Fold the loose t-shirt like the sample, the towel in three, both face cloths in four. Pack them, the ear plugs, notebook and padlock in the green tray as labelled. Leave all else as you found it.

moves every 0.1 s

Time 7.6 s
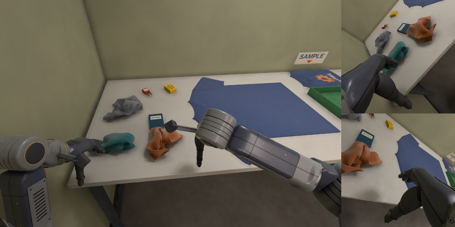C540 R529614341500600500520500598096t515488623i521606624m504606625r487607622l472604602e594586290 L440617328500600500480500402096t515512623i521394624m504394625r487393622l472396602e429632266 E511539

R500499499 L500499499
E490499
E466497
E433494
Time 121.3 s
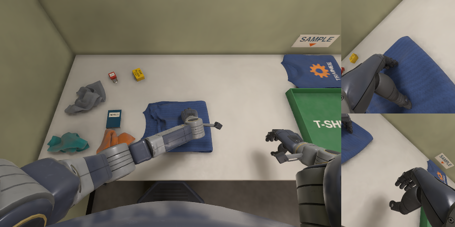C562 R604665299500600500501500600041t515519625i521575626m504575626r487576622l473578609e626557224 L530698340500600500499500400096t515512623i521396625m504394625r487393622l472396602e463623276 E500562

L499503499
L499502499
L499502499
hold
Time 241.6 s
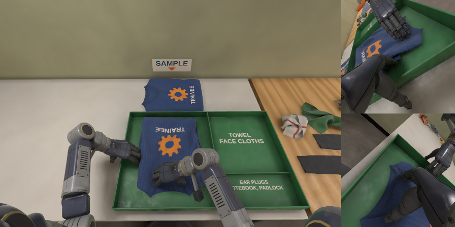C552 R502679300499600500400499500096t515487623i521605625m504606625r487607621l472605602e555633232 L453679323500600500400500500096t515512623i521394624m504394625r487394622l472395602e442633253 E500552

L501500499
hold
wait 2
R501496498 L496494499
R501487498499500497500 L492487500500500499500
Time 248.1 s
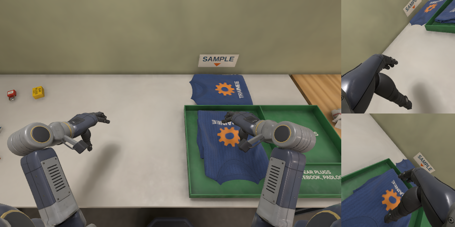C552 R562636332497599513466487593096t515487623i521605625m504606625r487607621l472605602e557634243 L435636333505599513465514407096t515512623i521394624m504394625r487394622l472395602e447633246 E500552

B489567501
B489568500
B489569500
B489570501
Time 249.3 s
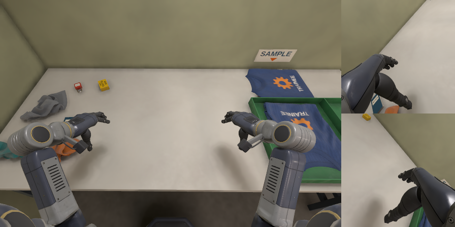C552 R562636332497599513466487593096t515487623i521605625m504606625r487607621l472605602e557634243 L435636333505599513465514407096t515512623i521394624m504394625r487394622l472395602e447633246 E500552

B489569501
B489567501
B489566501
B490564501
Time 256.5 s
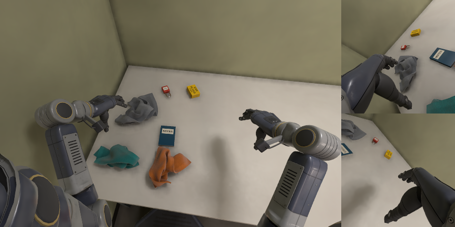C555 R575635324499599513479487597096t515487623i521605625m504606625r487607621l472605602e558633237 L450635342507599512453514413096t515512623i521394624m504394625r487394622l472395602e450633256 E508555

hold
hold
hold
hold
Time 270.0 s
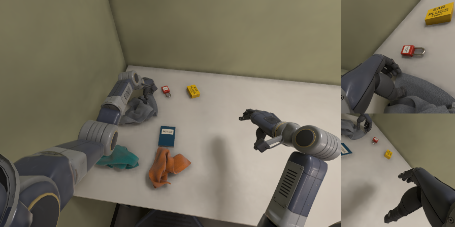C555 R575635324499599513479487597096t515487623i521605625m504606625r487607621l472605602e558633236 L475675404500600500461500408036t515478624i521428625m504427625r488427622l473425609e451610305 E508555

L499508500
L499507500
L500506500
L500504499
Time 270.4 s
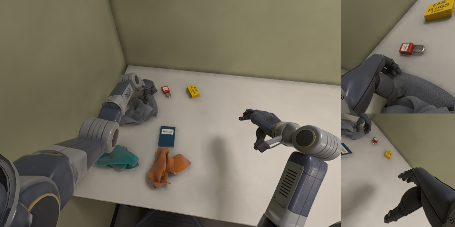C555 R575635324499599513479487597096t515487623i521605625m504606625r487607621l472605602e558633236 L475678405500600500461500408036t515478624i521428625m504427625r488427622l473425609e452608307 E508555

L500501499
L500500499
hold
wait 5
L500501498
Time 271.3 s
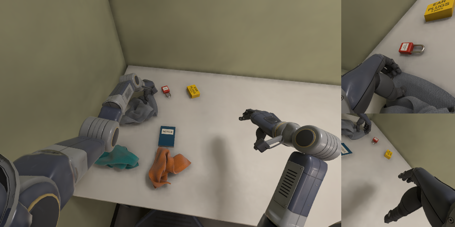C555 R575635324499599513479487597096t515487623i521605625m504606625r487607621l472605602e558633236 L475679405500600500461500408036t515478624i521428625m504428625r488427622l473425609e452608307 E508555

L500502499
L500503499
Li500499500
R500500500
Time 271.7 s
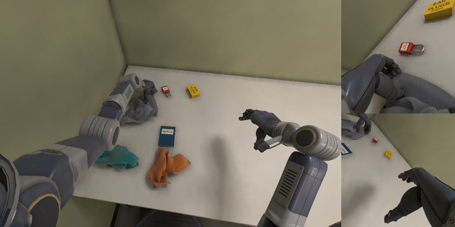C555 R575635324499599513479487597096t515487623i521605625m504606625r487607621l472605602e558633236 L475679405500600500461500408035t515479624i521429625m504428625r488427622l473425609e452607308 E508555

hold
L500503498
Li500498501m500499501
L499503497t500499501i500499501m500500501r500502500l500502500
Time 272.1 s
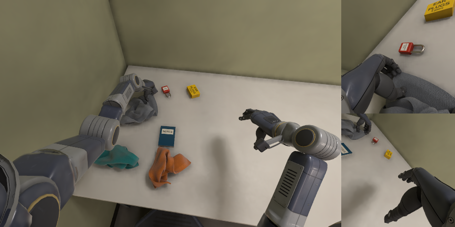C555 R575635324499599513479487597096t515487623i521605625m504606625r487607621l472605602e558633237 L475679406500600500461500408036t515479624i521429625m504428625r488427622l473425609e453607308 E508555

Lt501494499i500502500r500506500l500506500
L499504497t501485497i500507498m500504499
Lt502478494i500511497m500506498r500505500l500505500
hold
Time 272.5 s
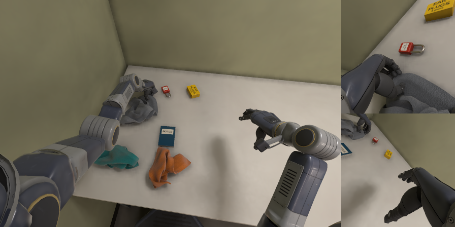C555 R575635324499599513479487597096t515487623i521605625m504606625r487607621l472605602e558633236 L475680405500600500461500408017t516466622i521435624m504432624r488433622l473431609e453607308 E508555

Lt501488497i500507499m500505500r500503500l500503500
L499503497500500500500t500496499r500503500l500503500
Lt500501501r500503500l500503500
Lt499505503i500500501m500501501r500504500l500504500
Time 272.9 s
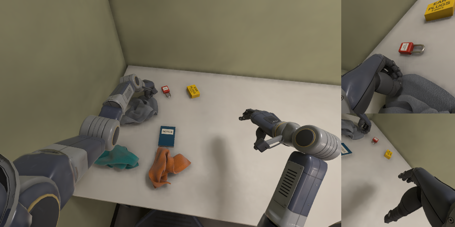C555 R575635324499599513479487597096t515487623i521605625m504606625r487607621l472605602e558633236 L475680406500600501461501408002t517456619i521441623m504437623r488437622l472435609e453607308 E508555

L499504496t499507503i500498501m500500501
Lt499507503i500498502r500503500l500503500
Lt499506502r500502500l500502500
Li500497501r500502500l500502500
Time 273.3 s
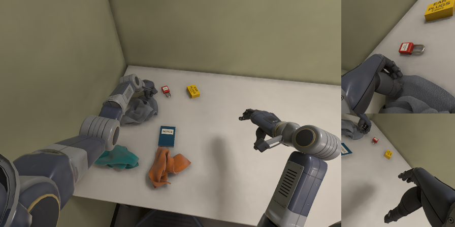C555 R575635324499599513479487597096t515487623i521605625m504606625r487607621l472605602e558633237 L475680406500600501461501408008t516462622i521442624m504438624r488441622l472439609e453607308 E508555

Lt500505501r500500499l500500501
Lt499506502i500497501m500499501r500496500l500496500
Lt500502501r500499500l501500500
Lt500497500i500500501m500500501r500501500l500501500
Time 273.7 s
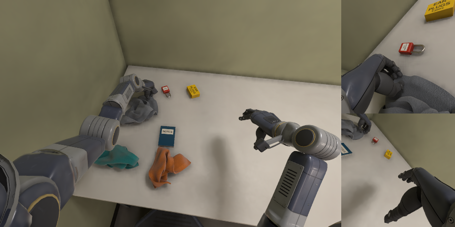C555 R575635324499599513479487597096t515487623i521605625m504606625r487607621l472605602e558633237 L475680406500600501461501408009t515464623i521441624m504438624r488439622l473438609e453607308 E508555

Lt501491498i500503500m500501500
L499504496i500503499m500502500r500502500l500502500
Lt501487495i500507498m500504499r500502500
Lt501489496i500507498m500504499r500502500l500502500
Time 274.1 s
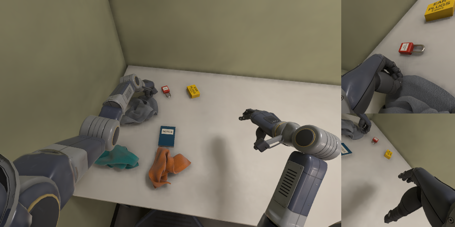C555 R575635324499599513479487597096t515487623i521605625m504606625r487607621l472605602e558633236 L475680406500600501461501408000t516454620i521444624m504441624r488442621l473440609e453607308 E508555

L499504496t501490496i500507498m500504499r500502500
Lt501491496r500502500l500502500
Lt502490496i499508498m500503500r500502500
Li499508497l500502500
L499505496499500500500r500501500
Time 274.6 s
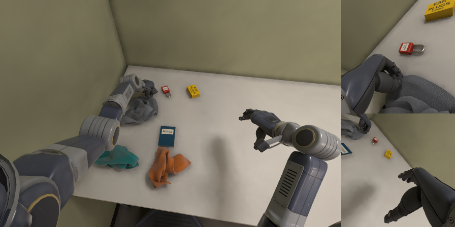C555 R575635324499599513479487597096t515487623i521605625m504606625r487607621l472605602e558633236 L475680406500600501461501408000t515452620i521445624m504444623r488445621l472443609e453607308 E508555

Lt502490496i499509497m500502500r500502500l500502500
Lm500502499
Lt503489495
Lt503489495m500502499r500501500l500501500
Li500510497
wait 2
L499505496t503488495
Lm500502500
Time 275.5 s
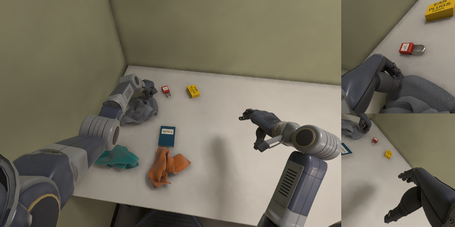C555 R575635324499599513479487597096t515487623i521605625m504606625r487607621l472605602e558633237 L475680406501600501461501408000t515452621i521446625m504446623r488447621l472445609e453607308 E508555

L500499499500500500500r500501500l500501500
L499499497499500500500i499510496
L498498494t503487495m500503499
L498491494499500501500r500501500l500501500
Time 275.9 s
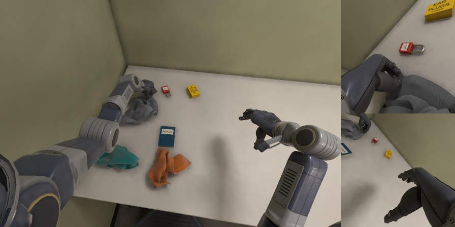C555 R575635324499599513479487597096t515487623i521605625m504606625r487607621l472605602e558633236 L474679404500600500461500408000t515451621i521445625m504446624r488448621l472446609e452608307 E508555

L499485495t500506503i500503500m500501501r500504500l500505500
L499482496t500504503i500504500m500502501r500505500
L499487496i500506500m500503501
L499494498t500498501i500507499m500504500
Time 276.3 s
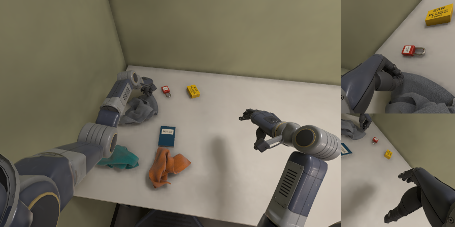C555 R575635324499599513479487597096t515487623i521605625m504606625r487607621l472605602e558633236 L474673403500600500461500408000t514456624i522446627m504448625r487453622l472451609e451611304 E508555

Lt501498500i499504499m501500500r500496500l500497500
L500499499t501495498i499505498m500502499r500496500l500496500
Lt501499499i499503499m500501500
Lt501498499
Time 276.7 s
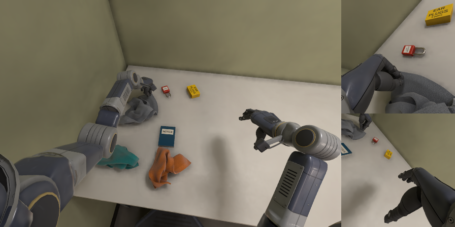C555 R575635324499599513479487597096t515487623i521605625m504606625r487607621l472605602e558633236 L474673403500600500461500408000t514458625i521449626m504449625r488449621l472447609e451611304 E508555

Lt501497499m500501500
hold
Lt501497499
hold
hold
hold
Li501501500
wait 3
Li499502499
hold
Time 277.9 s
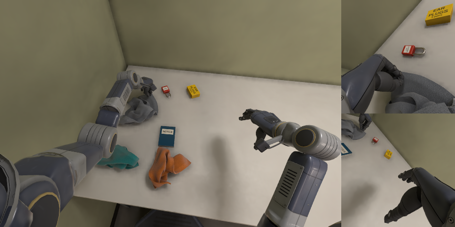C555 R575635324499599513479487597096t515487623i521605625m504606625r487607621l472605602e558633236 L474673403500600500461500408000t514458624i522448626m504449626r488449622l472447609e451611304 E508555

Lt501497499
Lt501496499i500503499
hold
hold
hold
Li499503499
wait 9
L500498497
L499496495t500499499i500502499m500500499r500499500l500499500
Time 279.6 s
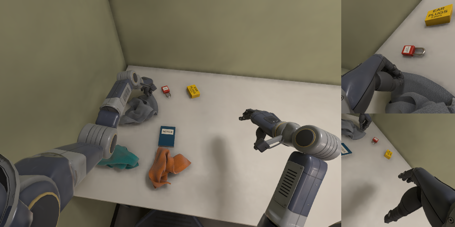C555 R575635324499599513479487597096t515487623i521605625m504606625r487607621l472605602e558633236 L474673403500600500461500408000t514457624i521448626m504449626r488449622l472447609e450611304 E508555

L499495493t500505500i500495500m500494500r500494500l500494500
L499494492i500497500m500496500r500496500l500496500
L499494492t501512500i500489500m500489500r500491500l500493500
L498493492t501504500i500497499m500497500r500497500l500497500
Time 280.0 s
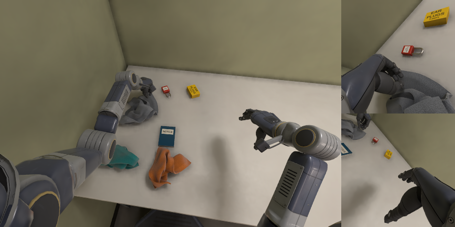C555 R575635324499599513479487597096t515487623i521605625m504606625r487607621l472605602e558633236 L474670400500600500461500408009t515465624i522441626m504441625r487442621l472441609e450614301 E508555

L498494492t501510500i499491499m500490500r500490500l499490500
L498494492t500503500i499497500m500497500r500496500l500495500
L499495493t500509500i500491500m500491500r500491500l500491500
L500495495r500494500l501494500
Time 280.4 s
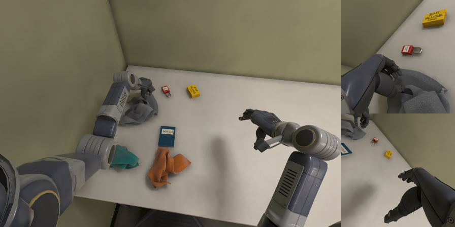C555 R575635324499599513479487597096t515487623i521605625m504606625r487607621l472605602e558633236 L473668397500600500461500408024t515473624i521434625m504433625r487433621l472432610e449617298 E508555

hold
hold
hold
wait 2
B502500500
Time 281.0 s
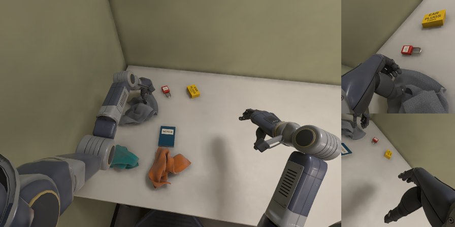C555 R575635324499599513479487597096t515487623i521605625m504606625r487607621l472605602e558633236 L473668397500600500461500408030t515476624i521431625m504430625r487430621l472429610e449617297 E508555

B510500500
B521500500
B529500500
B528500500
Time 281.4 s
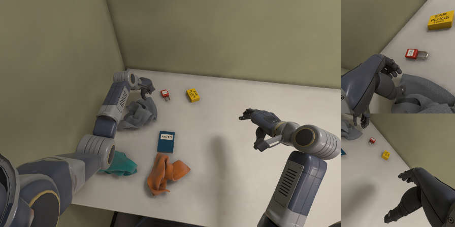C555 R575635324499599513479487597096t515487623i521605625m504606625r487607621l472605602e558633235 L473668398500600500461500408030t515476624i521431625m504430625r487430621l472429610e448617296 E508555

B518500500
hold
hold
hold
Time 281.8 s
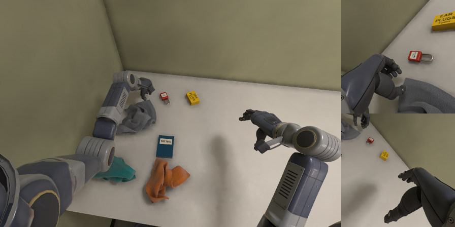C555 R575635323499599513479487597096t515487623i521605625m504606625r487607621l472605602e558633236 L473667396500600500461500408030t515476624i521431625m504430625r487430621l472429610e449618297 E508555

hold
hold
hold
hold
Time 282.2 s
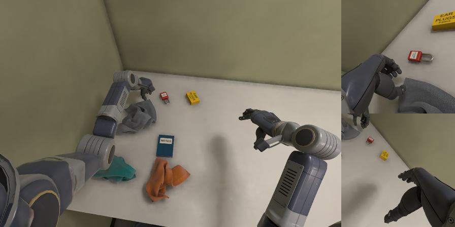C555 R575635324499599513479487597096t515487623i521605625m504606625r487607621l472605602e558633236 L473668397500600500461500408030t515476624i521431625m504430625r487430621l472429610e449617297 E508555

hold
hold
hold
hold
